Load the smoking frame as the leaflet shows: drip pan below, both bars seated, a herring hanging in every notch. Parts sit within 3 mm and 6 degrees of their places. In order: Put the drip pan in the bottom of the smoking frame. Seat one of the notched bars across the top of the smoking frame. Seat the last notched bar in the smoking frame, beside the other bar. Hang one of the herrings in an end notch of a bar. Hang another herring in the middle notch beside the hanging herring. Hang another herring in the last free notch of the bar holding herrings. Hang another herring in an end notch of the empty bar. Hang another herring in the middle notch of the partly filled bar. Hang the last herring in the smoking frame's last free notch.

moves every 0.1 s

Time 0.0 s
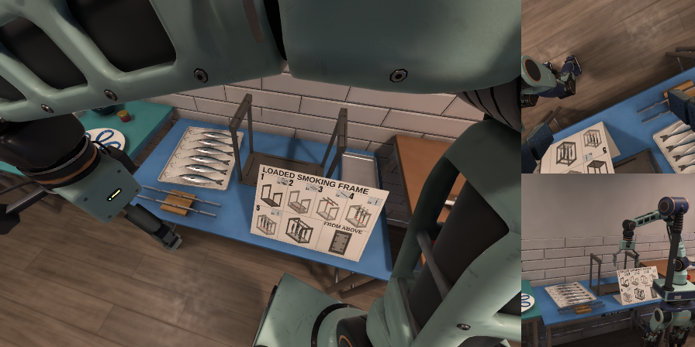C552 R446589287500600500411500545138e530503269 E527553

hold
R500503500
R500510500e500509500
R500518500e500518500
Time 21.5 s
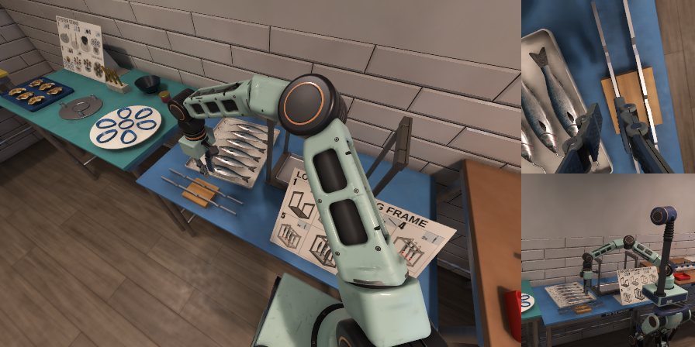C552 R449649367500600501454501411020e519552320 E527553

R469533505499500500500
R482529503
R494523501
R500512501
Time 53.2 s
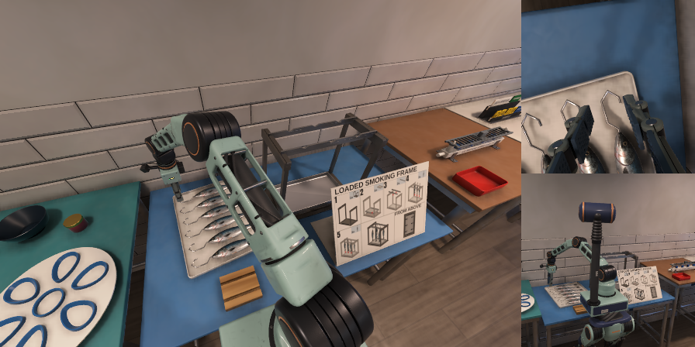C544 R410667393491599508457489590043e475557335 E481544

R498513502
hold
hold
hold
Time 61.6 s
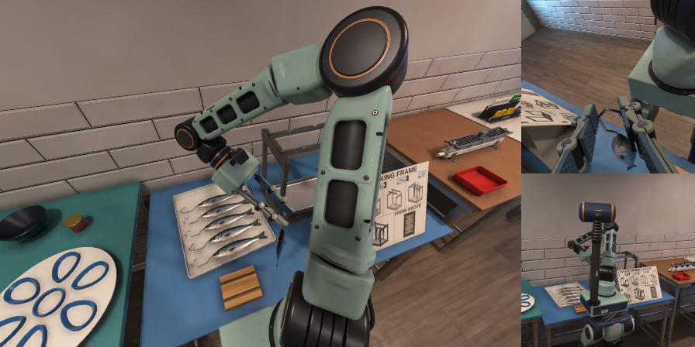C544 R513601323574555462454500411029e531519320 E481544

R493499546500481500500e471496497
R488499549501481500500e471498498
R485499551501482500500e470500500
R482498552501484500500e470502501
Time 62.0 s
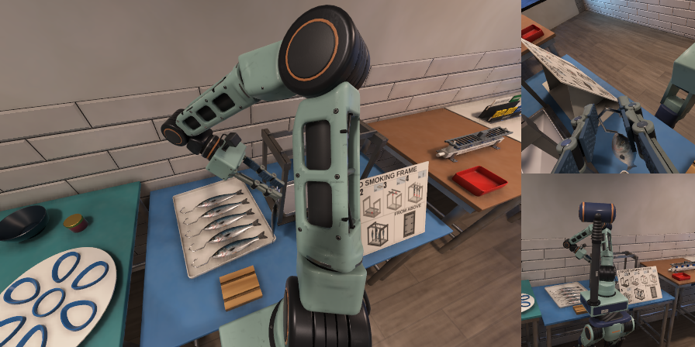C544 R509601345582554483480500402029e518519321 E481544

R482497552501486501500e471504500
R482496552501487501500e472505500
R483495551501488500500e472506501
R483494552501489500500e473508502
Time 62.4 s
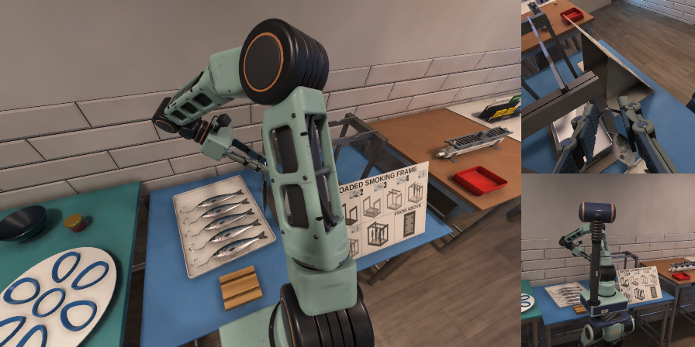C544 R501599367584555498498500400029e506522322 E481544

R484492553501489500500e479511506
R486491553501490500500e481513508
R488492552501491501500e483516511
R489491553501492500500
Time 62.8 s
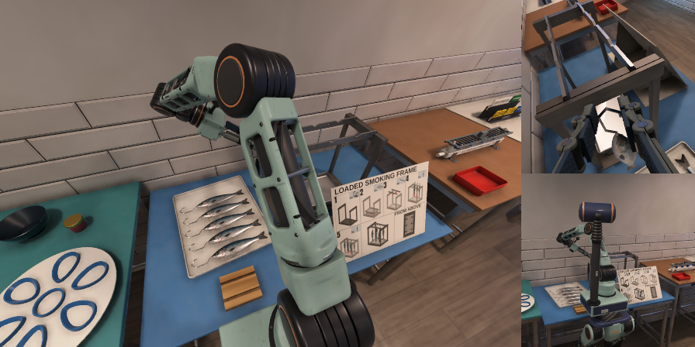C544 R494595390583555510512500401029e497528326 E481544

R491490554501492500500
R494491554501492500500
R499491554501492500500
R511491552501493500500
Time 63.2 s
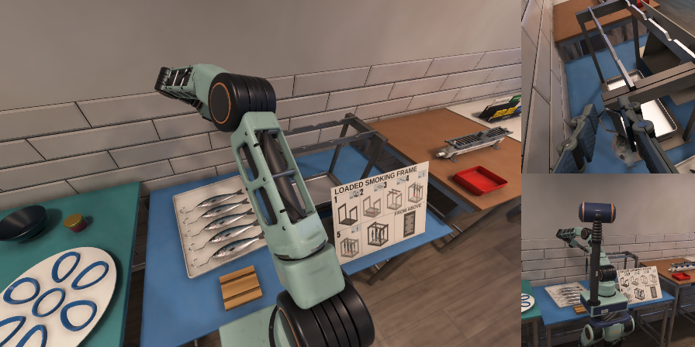C544 R492591413581555518522499402029e491540334 E481544

R523492547501494500500
R537494536501495500500
R546496525501496500500
R552496516501496501500e535479498
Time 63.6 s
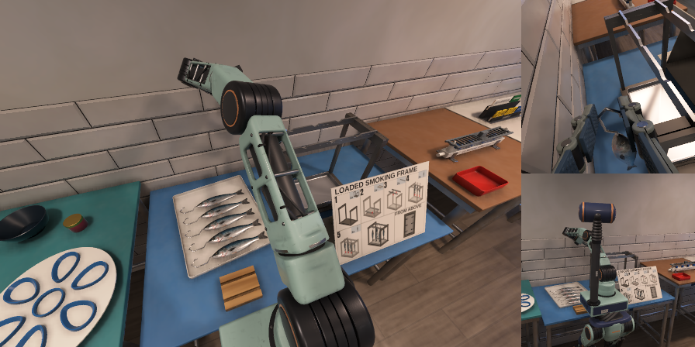C544 R506588429580555524529500404029e496542338 E481544

R554497511e536479496
R554497507500499500500e532482494
R553497506500499500500e529485493
R554498505e528486492
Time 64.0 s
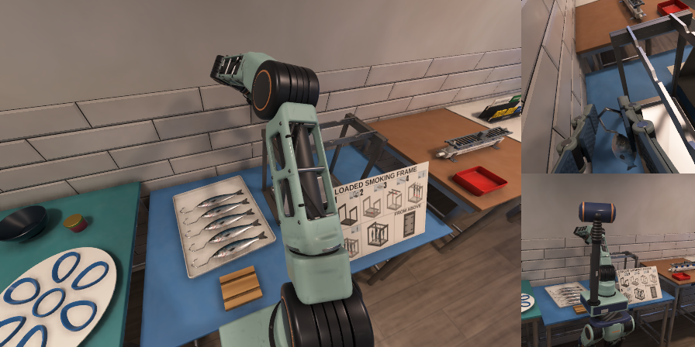C544 R530587433579555527532500405029e511534336 E481544

R553498504500499500500e527488493
R553498504
R553498503500499500500
R551498503
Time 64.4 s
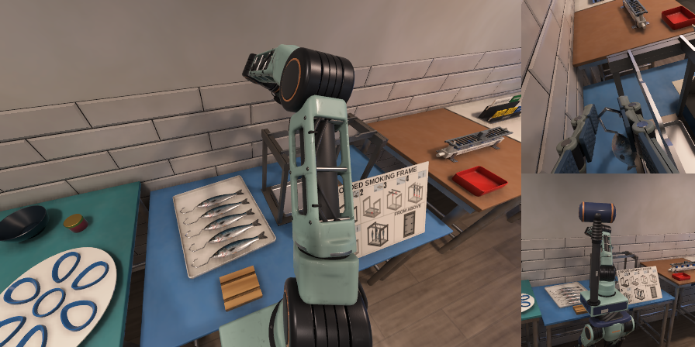C544 R554587435579555528533500406029e522530333 E481544

R547498502500499500500
R538499502500499500500
R527500501
R514500500
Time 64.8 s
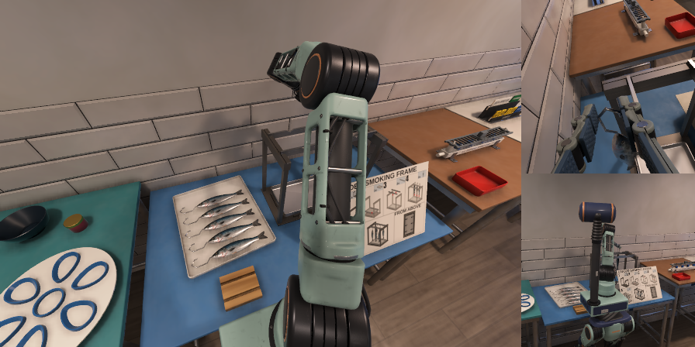C544 R571586436578555529534500406029e529528331 E481544

hold
hold
hold
R503504492
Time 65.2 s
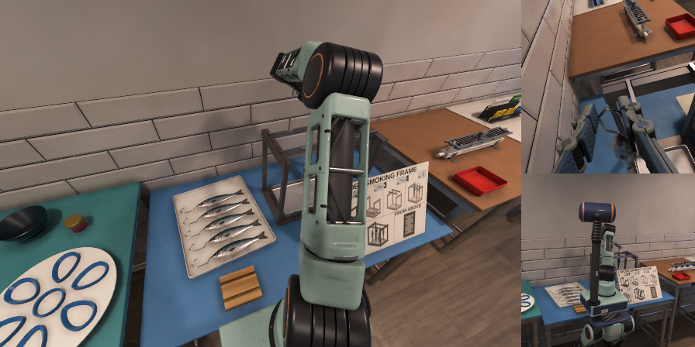C544 R572586436578555529534500406029e529528331 E481544

R505509484
R507512481
R506514483
R504516488500501500500e505498496
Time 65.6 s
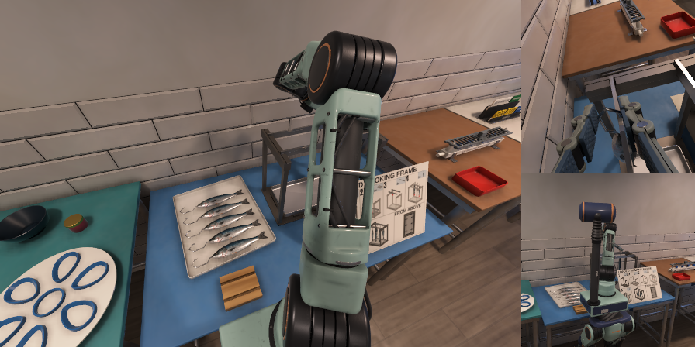C544 R575592428578555529534500406029e530524326 E481544

R502516494
R501516498
R499515499
R499509500
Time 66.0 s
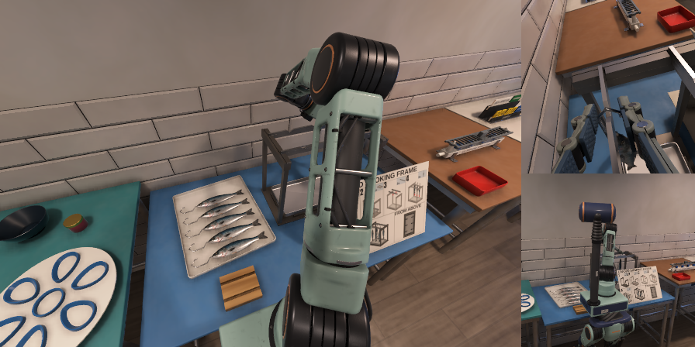C544 R575598427579555529534501406029e531525327 E481544

R500503500500500500514
hold
hold
hold
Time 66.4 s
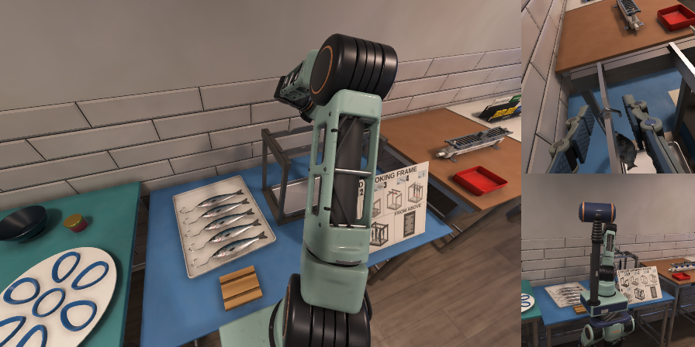C544 R575599427579555529534501406043e531525327 E481544

hold
hold
R492490497
R484480494
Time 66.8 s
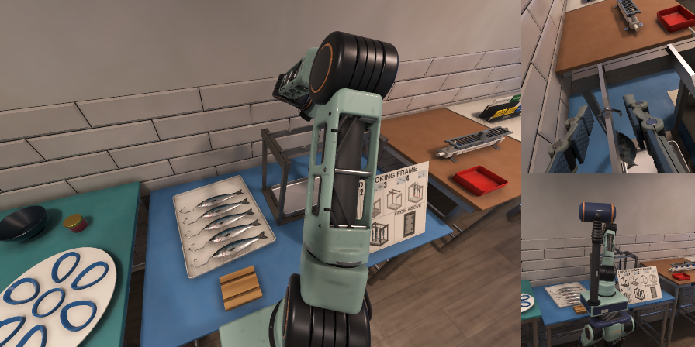C544 R573596426579555529534501406043e531524326 E481544

R477473489501502500500
R475472485502505501500
R475477478504510502500
R479485471506515502500
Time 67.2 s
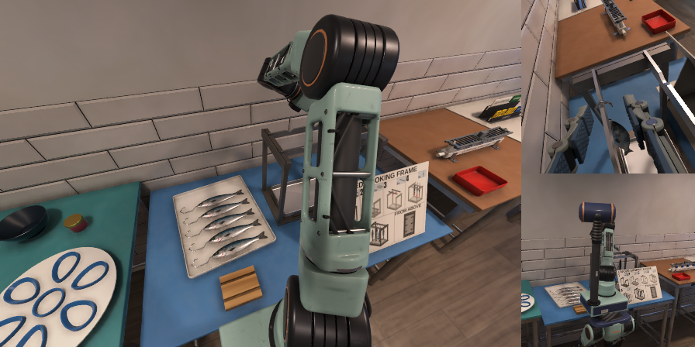C544 R562585418580555523523506403043e526519321 E481544

R480491468506517502500
R480493465507518503500
R479494463507518503500
R479496461507518503500
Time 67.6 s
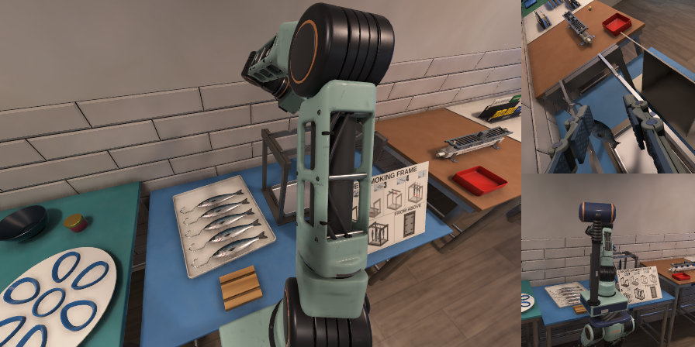C544 R553582402582557508497518402043e522516317 E481544

R478499462507519503500
R479502462507519503500
R478505463507518504500e498496494
R478507462507518504500
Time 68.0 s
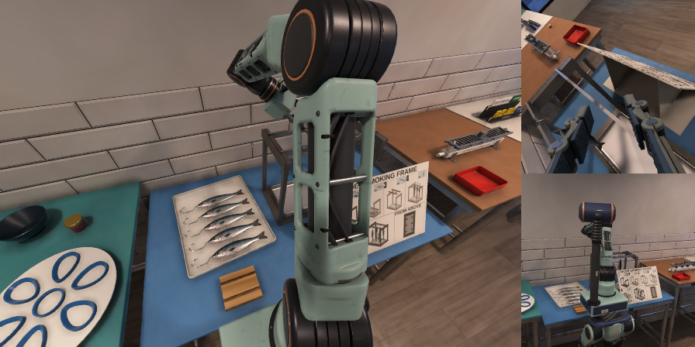C544 R543583385579561493471528409043e519514313 E481544

R479508464507518503500
R477509465507519503500
R476510466507519504500
R475511466508518504500
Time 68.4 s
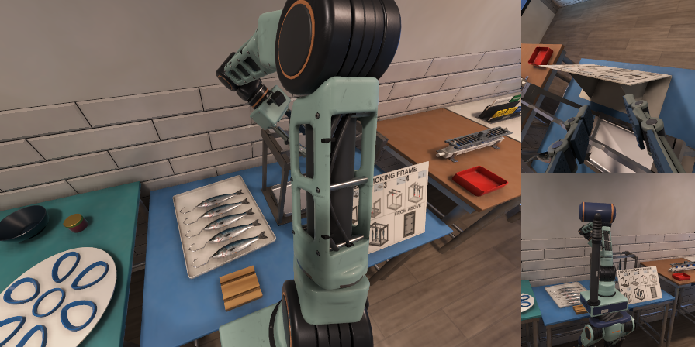C544 R533587370573566480447536424043e517512309 E481544

R474512468508518503500
R473513471507518504500
R471514475507518504500
R469515478508518504500
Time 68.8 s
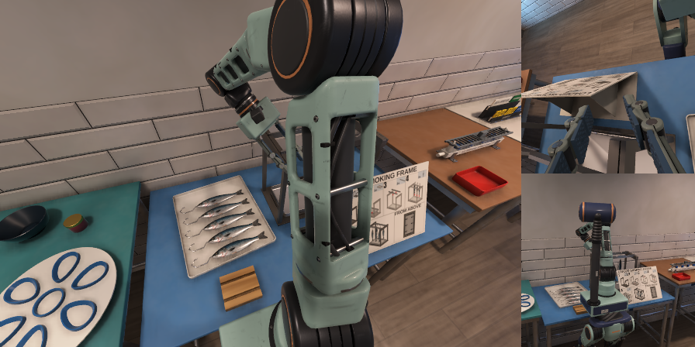C544 R521593358563572471427541445043e515510306 E481544

R467517482508518504500
R466518488508517504500
R463521495508517505500
R461523501508517505500
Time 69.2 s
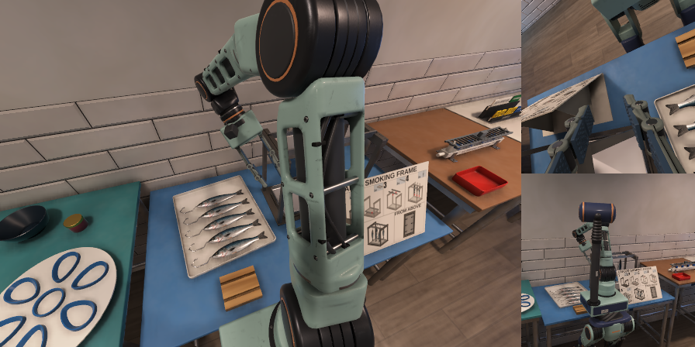C544 R505601354550580466414542471043e512511307 E481544

R461525505508517505500
R461526508509516505500
R460527509509516505500
R459527510509517505500e493511515
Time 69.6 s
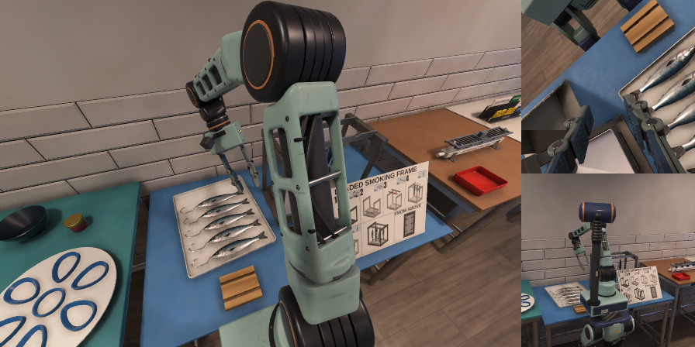C544 R487613357536587466408538499043e508516314 E481544

R460527511509517505500
R460527512509516505500
R460527511509516505500
R459528511509517505500
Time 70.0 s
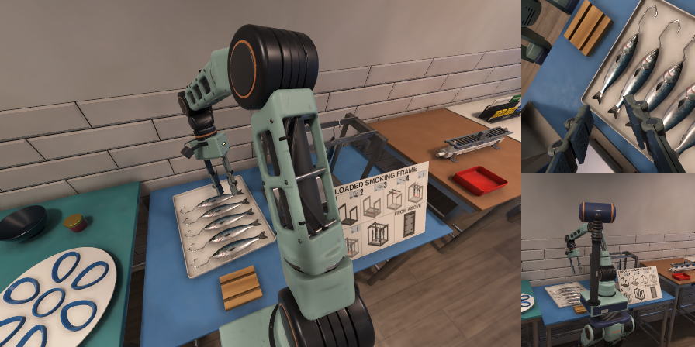C544 R470625362523593470409531527043e503521320 E481544

R461527512509516505500
R459527512510516505500
R460527512510516505500
R460527511509516505500
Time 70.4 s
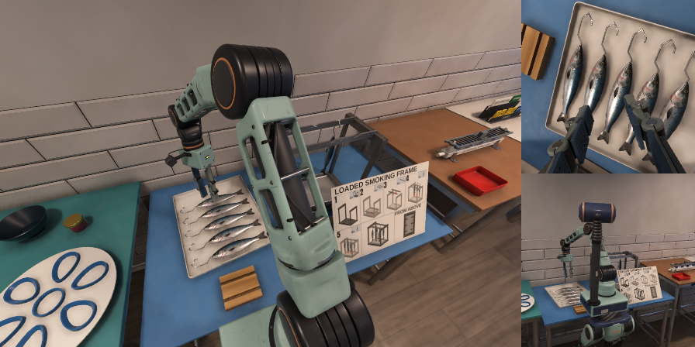C544 R451637367510597479417520553043e496526324 E481544

R461527512509517505500
R461527512510516505500
R461527512510516505500
R461527512510516505500
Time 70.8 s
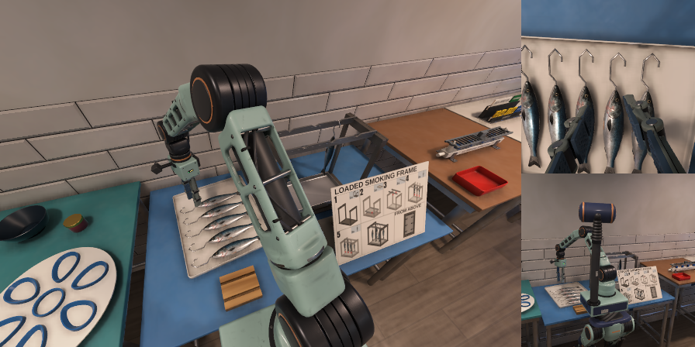C544 R434649372500600491433506574043e487532325 E481544

R462527512510516505500
R464527511509516505500
R468529511509516505500
R473531510509514504500
